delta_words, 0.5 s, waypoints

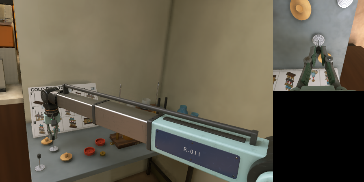R -389 584 899, 0 100 0, -87 0 -50, 12. Camera 1433, 3 32 95, 100 -9 0

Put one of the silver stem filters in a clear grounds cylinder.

R right 144 up 127 away 21 cw 1 close 12
